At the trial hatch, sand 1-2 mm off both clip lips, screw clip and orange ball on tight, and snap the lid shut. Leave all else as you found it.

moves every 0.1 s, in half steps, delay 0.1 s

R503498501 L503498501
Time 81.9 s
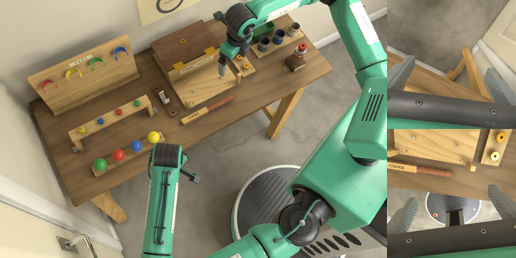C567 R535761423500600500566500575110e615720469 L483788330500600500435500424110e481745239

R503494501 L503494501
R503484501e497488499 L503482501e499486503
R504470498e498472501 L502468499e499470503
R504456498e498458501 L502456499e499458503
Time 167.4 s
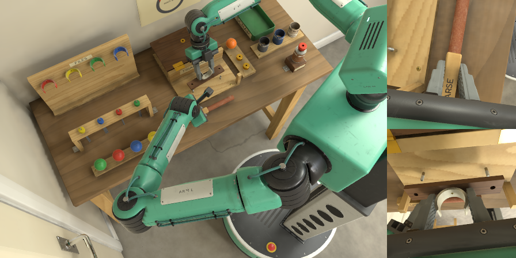C567 R513795431515591461585508552047e590725488 L509812401530589535548518414021e463743296

R502500499
hold
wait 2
L502498499500500500529
hold
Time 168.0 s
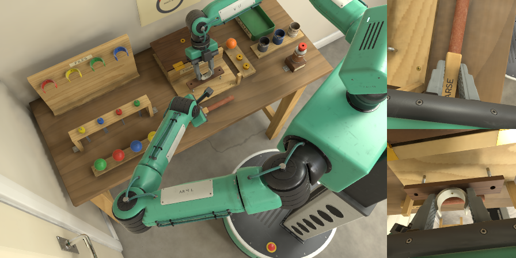C567 R513796431513591460587509548047e591726488 L509812401530589535548518414021e463743296

hold
hold
R504500498
R510510493
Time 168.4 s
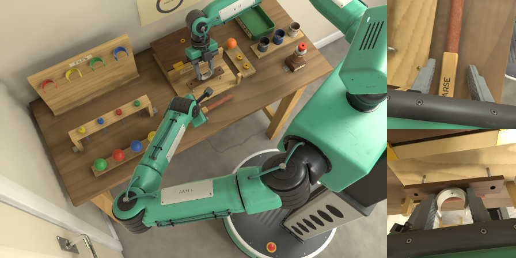C567 R513796431513591460587509548047e591726488 L509812401530589535548517414050e463743296

R515520490 L502496499
R512522493 L496480493
R505520497 L490460485
R502514499 L483446477
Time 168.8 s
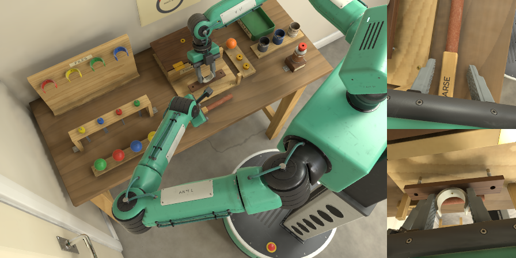C567 R515799430513591460587509549047e591728488 L509811400530589535548517414050e463742295

R502510499 L478438471499500498500
R502508499499500503500 L468432460501502497500
R502508499 L460432451503502496500
L454432443503502494500e513456425
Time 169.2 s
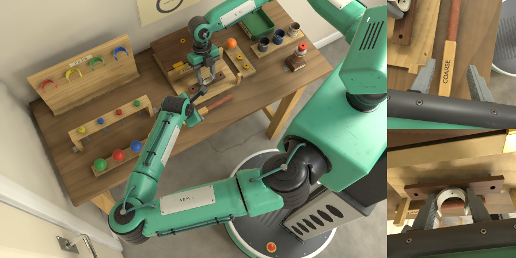C567 R515802430513591460587509549047e591730488 L503798394531588535548517414050e463736286

L450436440503502494500
R503498501 L449440441503500494500
L450446440503500494500
L453452446502502495500
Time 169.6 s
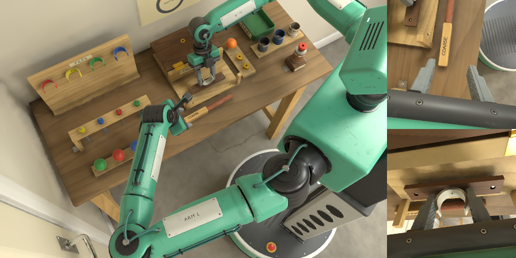C567 R515803430512591460587510548047e592730488 L493784381535586538548518414050e467727269

L460462451502502495500
L471478463502502495500
L480492475503500496500
L491500487
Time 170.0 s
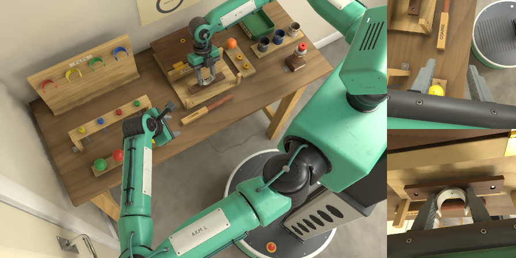C567 R515803430512591460587510549047e592730488 L483776370540583539548517414050e473723256

hold
L503498501
hold
R503500501
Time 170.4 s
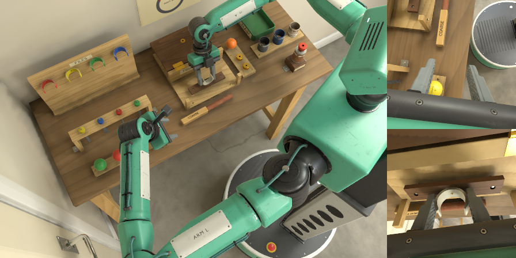C567 R515803430512591460587510549047e592730488 L482777369540583540549518414050e473723256

R501506502
R502514504
R503518501
R504516498
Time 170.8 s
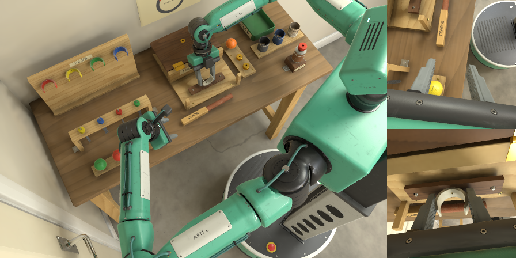C567 R515805430513591460587510548047e591731488 L482777369540583540549518414050e473723256

hold
R504502498
hold
hold
R504502498500500500521
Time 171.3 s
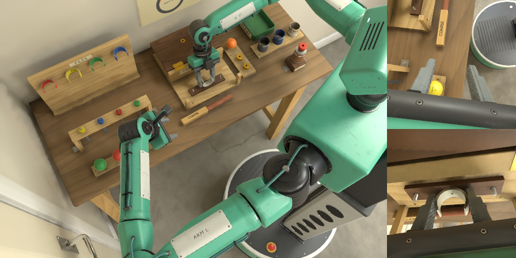C567 R515807430512591460587510549047e591732487 L482777369540583540549518414050e473723256

hold
hold
hold
R502488504
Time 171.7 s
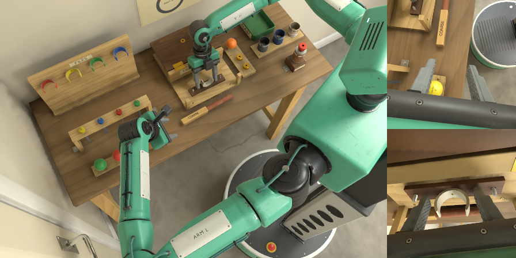C567 R515807430512591460587510549068e591733487 L482777369540583540549518414050e473723256

R498468513e496480502
R499450523503502501500e505466509
R504440529505506502500e511462512
R525446534511510503500e535458524
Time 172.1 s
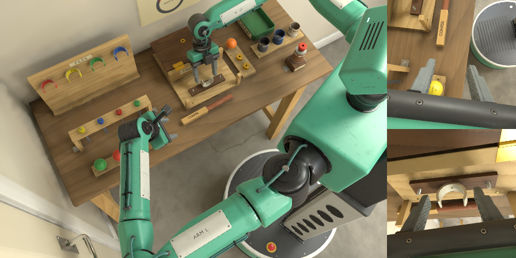C567 R514800433512591461587509548068e592729488 L482777369540583540549518414050e473723256

R554460537519516506500
R581478538523520506500
R596488535525522505500
R600498531524522503500
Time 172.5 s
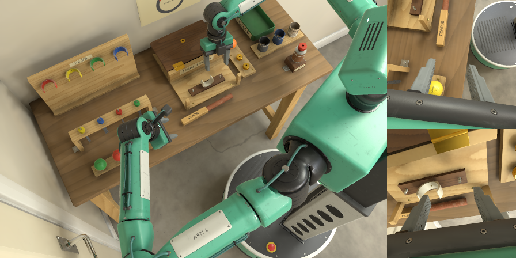C567 R526793441504596474592507538068e604719495 L482777369540583540549518414050e473723256

R600504531525522500500
R592510528525522500500
R579514521522520499500
R559514517518516500500e530490505
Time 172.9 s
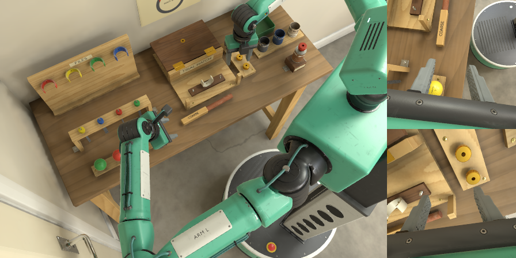C567 R548795448499600493598502521068e624714501 L482777369540583540549518414050e473723256

R538516512513512500500
R519512506508508498500
hold
hold
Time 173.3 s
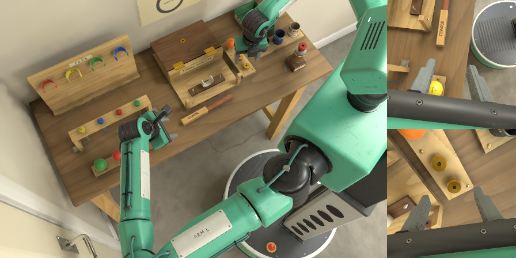C567 R553797450500600500599500515068e626713501 L482777369540583540549518414050e473723256

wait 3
R502500499
hold
R502500499
hold
hold
R507514501500500500474
R510532502
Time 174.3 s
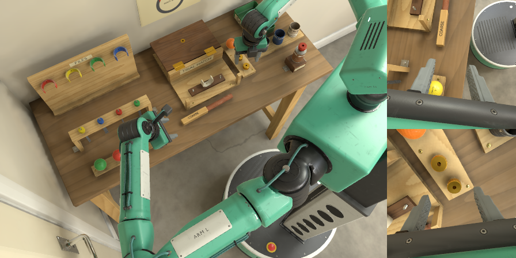C567 R553798449500600500599500515068e625713501 L482777369540583540549518414050e473723256

R508542502
R505542502
R504534500
R504524498
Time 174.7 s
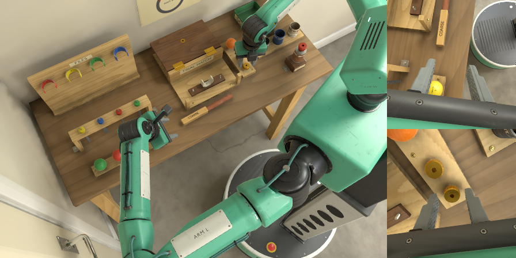C567 R554807450500600500599500515042e625719501 L482777369540583540549518414050e473723256

R502512499
hold
hold
hold
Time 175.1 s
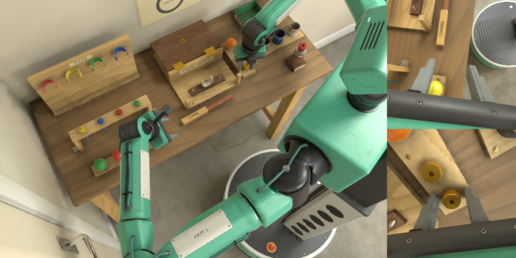C567 R554809450500600500599500515042e625720501 L482777369540583540549518414050e473723256

R503498501501500502477
hold
hold
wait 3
R502486499
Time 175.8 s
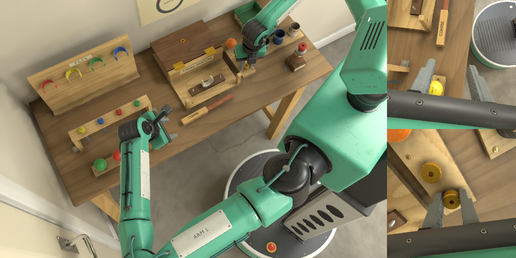C567 R554809450500600500599500515025e625720501 L482777369540583540549518414050e473723256

R502466499
R489448492
R468436483e463466495
R442442472e434468487 Le497500504
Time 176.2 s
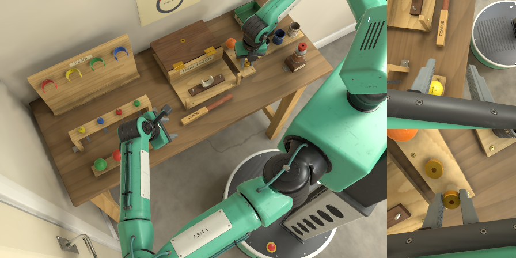C567 R553803449499600500599501515025e625717501 L482777369540583540549518414050e473723256

R424458463e414482478
R418476460e409494474
R424488463500500500500
R442502472
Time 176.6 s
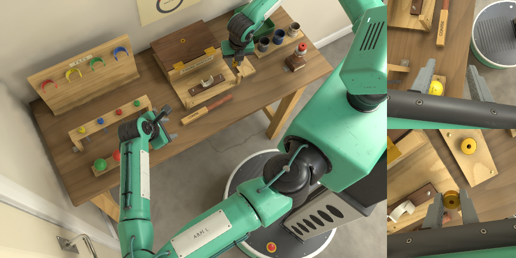C567 R538794442500600500599500515025e609712497 L482777369540583540549518414050e473722256

R462512479
R478512489
hold
hold
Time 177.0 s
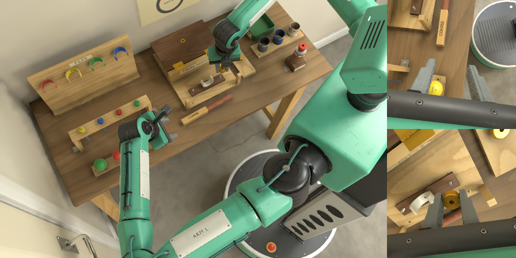C567 R528796438500600500599500515025e599714493 L482777369540583540549518414050e473722256

hold
hold
R502516504
R503534505
